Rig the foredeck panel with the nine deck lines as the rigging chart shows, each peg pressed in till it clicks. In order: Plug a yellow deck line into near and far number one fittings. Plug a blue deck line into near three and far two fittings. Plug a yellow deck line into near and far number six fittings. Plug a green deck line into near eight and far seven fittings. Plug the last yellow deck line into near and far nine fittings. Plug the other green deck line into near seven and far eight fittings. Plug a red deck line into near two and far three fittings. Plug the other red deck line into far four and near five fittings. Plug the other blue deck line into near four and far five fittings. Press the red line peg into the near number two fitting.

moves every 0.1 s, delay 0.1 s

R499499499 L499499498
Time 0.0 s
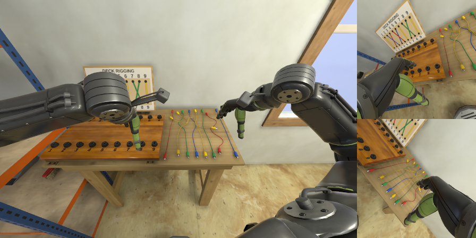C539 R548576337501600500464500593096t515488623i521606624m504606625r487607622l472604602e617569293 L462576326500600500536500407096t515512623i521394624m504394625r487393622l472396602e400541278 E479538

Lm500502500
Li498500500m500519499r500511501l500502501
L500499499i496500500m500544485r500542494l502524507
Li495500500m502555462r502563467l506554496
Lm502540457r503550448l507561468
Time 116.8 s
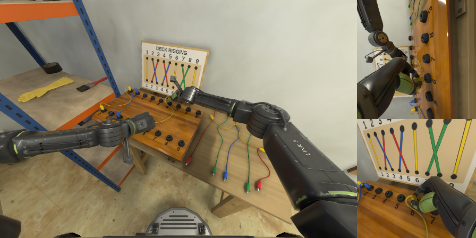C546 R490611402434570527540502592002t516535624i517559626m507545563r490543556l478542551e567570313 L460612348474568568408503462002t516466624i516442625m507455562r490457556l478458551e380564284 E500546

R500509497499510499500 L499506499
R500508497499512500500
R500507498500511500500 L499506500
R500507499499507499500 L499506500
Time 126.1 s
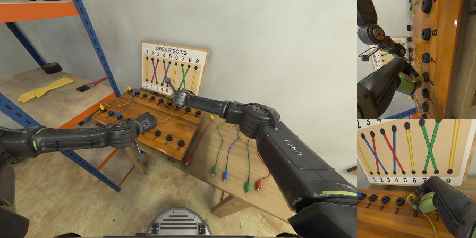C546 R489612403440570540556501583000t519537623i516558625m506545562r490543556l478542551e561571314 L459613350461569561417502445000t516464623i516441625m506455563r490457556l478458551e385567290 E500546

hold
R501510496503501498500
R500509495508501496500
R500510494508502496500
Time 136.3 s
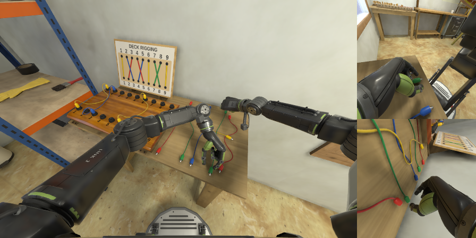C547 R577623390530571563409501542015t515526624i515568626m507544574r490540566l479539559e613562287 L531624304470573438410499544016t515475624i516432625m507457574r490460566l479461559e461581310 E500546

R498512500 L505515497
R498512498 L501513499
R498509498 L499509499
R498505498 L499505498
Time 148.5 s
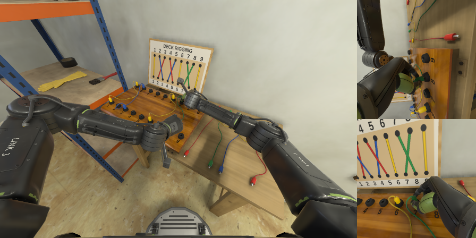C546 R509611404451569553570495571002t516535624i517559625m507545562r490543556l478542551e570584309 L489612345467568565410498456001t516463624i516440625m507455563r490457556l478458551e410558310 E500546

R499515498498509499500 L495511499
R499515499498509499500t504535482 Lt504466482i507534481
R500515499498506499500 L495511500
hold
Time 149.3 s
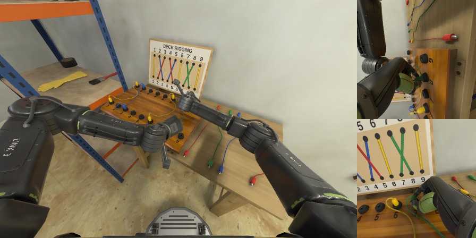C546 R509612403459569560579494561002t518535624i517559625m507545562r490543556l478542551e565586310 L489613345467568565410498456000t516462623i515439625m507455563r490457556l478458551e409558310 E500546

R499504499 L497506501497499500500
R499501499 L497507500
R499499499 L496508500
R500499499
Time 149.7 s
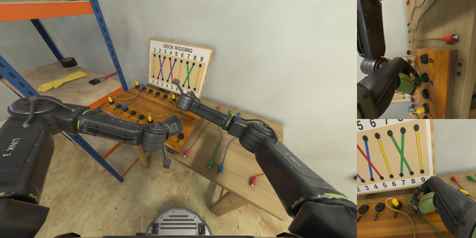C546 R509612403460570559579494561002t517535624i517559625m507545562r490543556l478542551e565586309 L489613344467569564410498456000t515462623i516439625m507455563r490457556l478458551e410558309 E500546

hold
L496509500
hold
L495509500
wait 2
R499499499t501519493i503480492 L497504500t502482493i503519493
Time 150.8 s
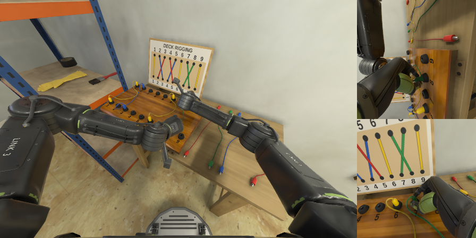C547 R509612402460570558579495561005t517533624i516561626m507545562r490543556l478542551e565585309 L489613344467570563410497456003t515465624i515437625m507455563r490457556l478458551e410558309 E500546

R503485495501498498500t499492500i499508499m500497504r500500504l501497503e508492502 L503489494499500500500t500510501i500493500m500503504r500503503l500501504
R506476492502497497500t499495500i499505499m500499505r500499504l501498505e513490501 L507484489498500498500t500507501i500496500m500502508r500502506l500501503
R508471490502495495500t499499500i499501500m499500506r501497504l501499503e517488500 L509479487497499497500i500501500m500501507r500501504l501501505
R511468490502492493500m499500506r500498504l500500502e520485500 L511478488495498496500m499499506r500500503l500500503
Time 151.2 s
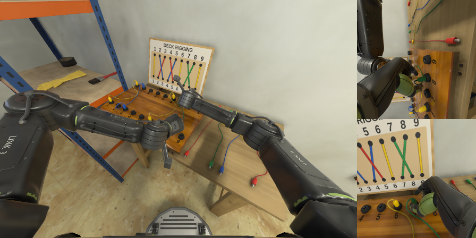C547 R510606400460571558577492563016t516525624i515569625m507543566r490542560l479539554e569582309 L490609341468571562410498456015t515474624i515430625m507458567r490460560l478460554e411554309 E500546

R512471492502490491500m500500506r500499505l500500502e521485499 L513480490493498495500m499499504r500500502l500500503
R513477495502488490500m500499503e521485498 L514485494491498494500r500500502
R512483497502487489500m500500502l501500502 L515490498490498493500r500500502
R511487499502486488500 L515494501489498492500r500500502l501500501
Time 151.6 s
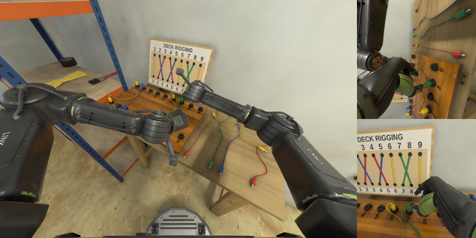C547 R515595397461575554566481573015t515525624i515568626m506543573r490540565l478539557e578576309 L495602337471579554412499453016t515475624i515432625m506457574r490460563l478460558e413550310 E500546

R511489500502485488500l500500502 L514496502489498491500r500500502
R511489500502485488500l500500502 L514495502489498491500l500501501
R512488499502486488500 L515495501489498492500l500501501
R511488499502486488500 L515496501489497492500
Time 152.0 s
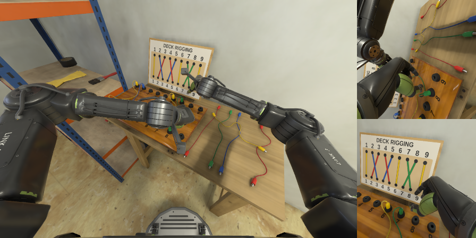C547 R520590397464580548544469584015t515525624i515568626m506543574r490540566l478539559e586571306 L502600337480590539413502451016t515475624i515432625m506457574r490460566l479460559e415551310 E500546

R511489500502486489500 L515496502489497492500
R511489500502486489500 L514496502489498492500
R511489499502485488500 L514496502490498492500
R511489499502485487500e510482496 L513496501490498492500
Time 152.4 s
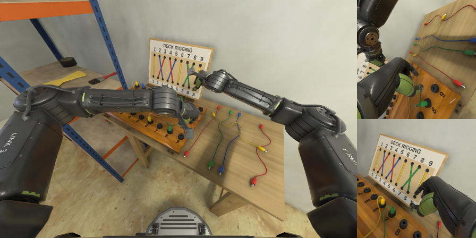C547 R525586397469585543520461590015t515525624i515568626m506543574r490540566l479539560e593565304 L509599338490597522415503447016t515475624i515432625m506457574r490460566l478461559e417553311 E500546

R511489499502486488500 L514496501489498491500
R511489499502486488500 L514496502489497491500
R511490499502486488500 L513498502489497492500
R511488500502485488500 L514496502490498492500
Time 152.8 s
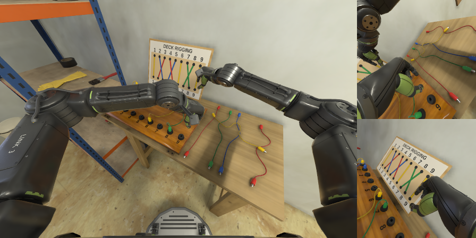C547 R530582397476589539492458590015t515525624i515568626m506543574r490540566l479539560e597559302 L516599338502600505418505443016t515475624i515432625m506457574r490460566l478461559e419556312 E500546

R511489499502485488500 L514496501490498492500
R510490498503486488500 L514498501490498492500
R511492498504486488500 L514500501491497493500
R512493498505486488500 L515503500492497494500
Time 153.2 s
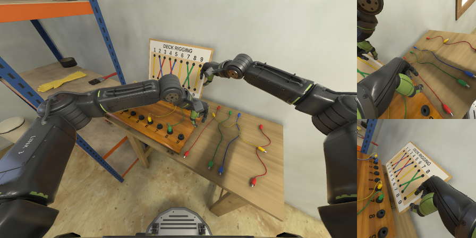C547 R535578397484591538466459585015t515525624i515568626m506543574r490540566l479539560e600553300 L523598339513599490420505440016t515475624i515432625m506457574r490460566l478461559e423560313 E500546

R512493498506486489500 L516504500493497494500
R511494497507486489500 L516506499494497495500e511509502
R512495496507486489500 L516507500495497496500e511506502
R512496496507486490500 L516508499495497496500
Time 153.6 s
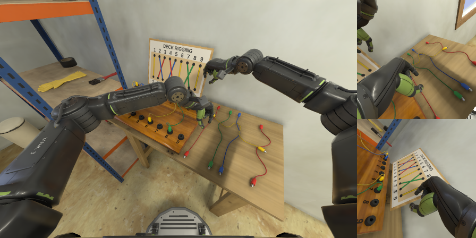C547 R541575396491590543443460572015t515526624i515568626m506543574r490540566l479539560e602552297 L530599339522595480423504436016t515475624i515432625m506457574r490460566l478461559e427564314 E500546

R513495497508486490500 L516507499495497495500
R512497497508486489500 L517508499495497495500
R512496496507486489500 L517508500495497495500
R512496496507485490500 L516507499494497496500
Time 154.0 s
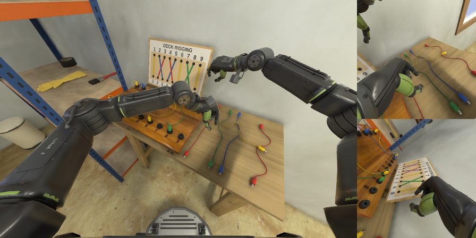C547 R547573395495586551424464553015t515526624i515568626m506543574r490540566l479539560e605553295 L538603339529592473426504433016t515475624i515432625m506457574r490460566l478461559e433567315 E500546

R513496496507485490500 L516507499494497496500
R513496497508486490500 L516508499495497495500
R512496497508486489500 L516508499495497495500
R512496497507486489500 L516508500495497496500
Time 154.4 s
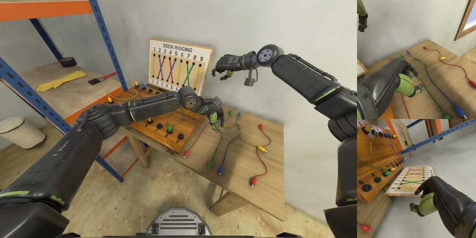C547 R553572394496580559410472532015t515526624i515568626m506543574r490540566l479539560e607555294 L546606339536587467429502429016t515475624i515432625m506457574r490460566l478461559e438572314 E500546

R512496497507486489500 L516510499494497496500
R512497497507486489500 L515516499494497495500
R512498497506487489500 L514521499494497494500
R510498497505488490500 L512523498494497494500e512519494
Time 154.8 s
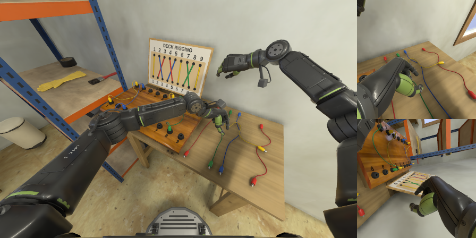C547 R558570394495575567402485510015t515526624i515568626m506543574r490540566l479539560e607556294 L553611339543581461433500426016t515475624i515432625m506457574r490460566l478461559e444578313 E500546

R507498497504490491500 L510523498494497495500e510516494
R504498497503493493500 L507518498496498496500
R503499498502496495500 L503512498498499498500
R501498498501498497500 L501505499499500499500
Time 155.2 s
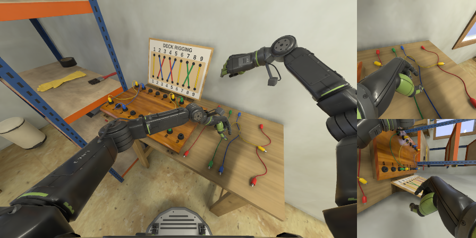C547 R562570393495571570400498494015t515526624i515568626m506543574r490540566l479539560e606556295 L558621338550574456435498424016t515475624i515432625m506457574r490460566l478461559e448585310 E500546

R499498499500499499500
hold
hold
hold
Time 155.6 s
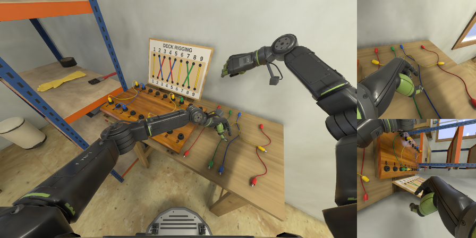C547 R563570393495571571400501492015t515526624i515568626m506543574r490540566l479539560e605555295 L559623338551573455435498424016t515475624i515432625m506457574r490460566l478461559e449587310 E500546

hold
R499499498 L498498498
R498499498 L497498498
hold
hold
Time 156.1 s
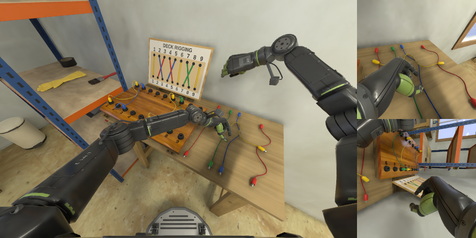C547 R563570393495571570400500492015t515526624i515568626m506543574r490540566l479539560e605555295 L558622338551573455435498424016t515475624i515432625m506457574r490460566l478461559e448586310 E500546

hold
B500497495
B500486482
B499473466
B498463455
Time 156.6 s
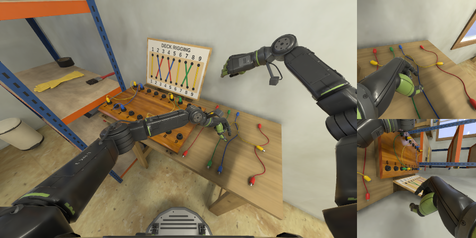C547 R563570393495571570400501492015t515526624i515568626m506543574r490540566l479539560e608555295 L559622338551573455435498424016t515475624i515432625m506457574r490460566l478461559e451586310 E500546

B497462453
B498469462
B499483479
hold
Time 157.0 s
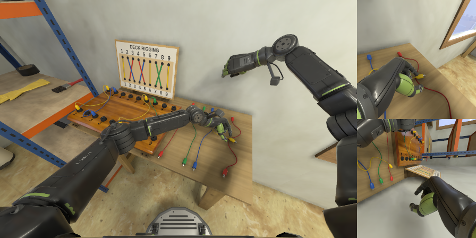C547 R563571393494571570400499493015t515526624i515568626m506543574r490540566l479539560e603555294 L558623338550574455435497424016t515475624i515432625m506457574r490460566l478461559e446586310 E500546

hold
hold
hold
hold
